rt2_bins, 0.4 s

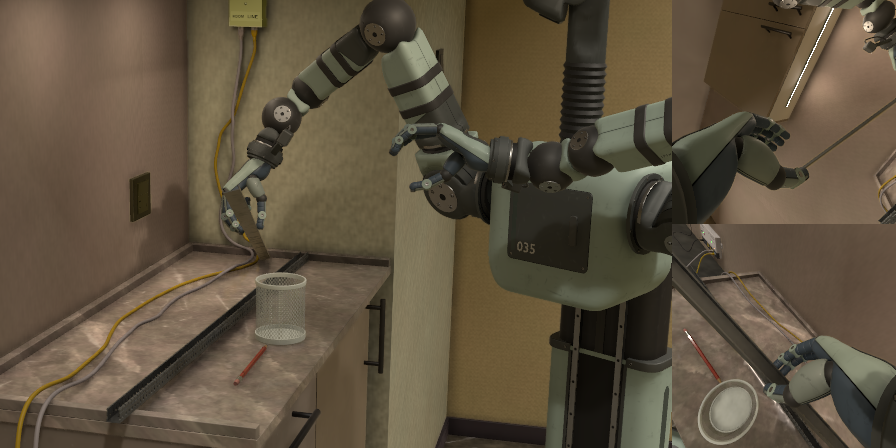R 307 -486 194, 6 39 -92, 72 -65 -23, 21, tips 13 22 105, 20 54 106, 5 55 106, -9 34 53. L 374 -88 355, 60 -62 -51, -18 51 -84, 44, tips 12 -11 104, 18 -68 105, 3 -68 105, -10 -69 102. Camera 1569 872 609, -72 -66 -22, -68 73 2

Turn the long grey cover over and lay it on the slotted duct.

0 101 152 132 133 130 148 201 128 128 128 128 128 128 128 128 128 128 128 128 128 128 128 128 128 128 115 128 128 128 128 128 128 128 128 128 128 128 128
